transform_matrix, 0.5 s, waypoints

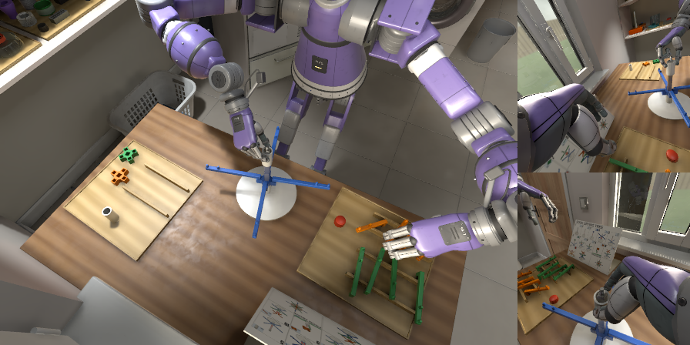R 423 -3 247, -17 51 -85, 95 32 0, 13, tips 16 27 125, 15 65 126, 6 45 63, -10 43 56. L 526 362 318, -11 -24 -96, -68 72 -11, 45, tips 15 -17 124, 21 -77 125, 4 -77 125, -12 -78 122. Base. Camera 841 196 918, -45 -24 -86, -46 89 -1
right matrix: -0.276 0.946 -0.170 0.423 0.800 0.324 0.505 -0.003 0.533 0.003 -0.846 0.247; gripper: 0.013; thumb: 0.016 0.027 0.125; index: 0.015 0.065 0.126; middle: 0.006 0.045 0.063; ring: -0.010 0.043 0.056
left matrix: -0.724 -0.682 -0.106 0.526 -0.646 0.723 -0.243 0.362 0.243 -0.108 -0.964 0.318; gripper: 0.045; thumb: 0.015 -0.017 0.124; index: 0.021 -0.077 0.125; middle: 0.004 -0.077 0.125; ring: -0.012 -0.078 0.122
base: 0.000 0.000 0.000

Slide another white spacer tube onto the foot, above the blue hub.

right matrix: -0.275 0.947 -0.168 0.423 0.800 0.322 0.505 -0.003 0.533 0.005 -0.846 0.164; gripper: 0.000; thumb: 0.017 0.042 0.121; index: 0.017 0.051 0.121; ring: -0.010 0.042 0.056
left matrix: -0.724 -0.682 -0.106 0.526 -0.646 0.723 -0.244 0.361 0.243 -0.108 -0.964 0.318; thumb: 0.015 -0.016 0.124; index: 0.021 -0.076 0.125; ring: -0.012 -0.077 0.122
